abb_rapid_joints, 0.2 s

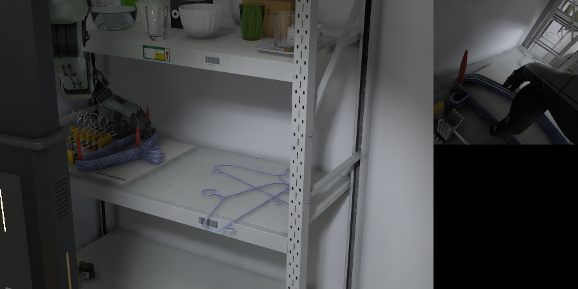R joints -32 55 27 -42 -94 118, 731 226 69, 15 -9 -98, 13 -99 11, 90, tips 19 1 148, 31 110 150, 8 111 150, -14 48 80. Torso joints 604. Base. Camera -1274 -1101 901, 84 41 -35, 44 -90 -1
MoveAbsJ [-32.1,54.6,27.3,-42.2,-94.4,118.2], vmax, fine, tool0;
g_MoveTo 90.5;
Set_thumb [19.0,1.0,148.4];
Set_index [30.7,110.1,150.0];
Set_middle [8.2,111.0,149.8];
Set_ring [-13.6,48.3,79.8];
Set_torso [603.7];
Set_base [0.0,0.0,0.0];

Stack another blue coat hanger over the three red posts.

MoveAbsJ [-32.1,53.1,32.9,-42.5,-97.5,115.4], vmax, fine, tool0;
g_MoveTo 90.7;
Set_thumb [19.1,1.0,148.5];
Set_index [30.5,110.7,149.8];
Set_middle [8.2,111.1,149.7];
Set_ring [-13.5,48.2,79.9];
